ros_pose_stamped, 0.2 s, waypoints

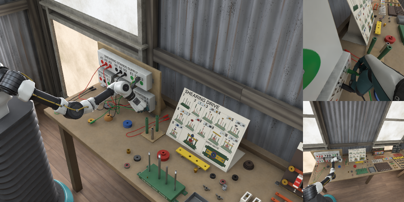R 543 -607 74, 55 7 -83, -27 -93 -26, 0, tips 18 37 105, 18 58 108, 7 45 62, -10 43 56, -22 42 51. Base. Camera -830 -1341 1271, 72 36 -59, 44 -90 0
pose: {position: {x: 0.5430, y: -0.6069, z: 0.0742}, orientation: {x: -0.942, y: 0.167, z: -0.277, w: 0.087}}
gripper: {position: 0.0000}
thumb: {thumb_x: 0.0176, thumb_y: 0.0373, thumb_z: 0.1050}
index: {index_x: 0.0183, index_y: 0.0584, index_z: 0.1079}
middle: {middle_x: 0.0067, middle_y: 0.0451, middle_z: 0.0624}
ring: {ring_x: -0.0099, ring_y: 0.0434, ring_z: 0.0557}
little: {little_x: -0.0222, little_y: 0.0417, little_z: 0.0505}
base: {forward: 0.0000, left: 0.0000, turn_left: 0.000}

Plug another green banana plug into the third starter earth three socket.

pose: {position: {x: 0.5420, y: -0.6068, z: 0.0741}, orientation: {x: -0.943, y: 0.168, z: -0.274, w: 0.087}}
gripper: {position: 0.0002}
thumb: {thumb_x: 0.0196, thumb_y: 0.0523, thumb_z: 0.0961}
index: {index_x: 0.0223, index_y: 0.0413, index_z: 0.0969}
middle: {middle_x: 0.0068, middle_y: 0.0443, middle_z: 0.0632}
ring: {ring_x: -0.0099, ring_y: 0.0436, ring_z: 0.0556}
little: {little_x: -0.0220, little_y: 0.0417, little_z: 0.0504}
base: {forward: 0.0004, left: -0.0001, turn_left: 0.002}
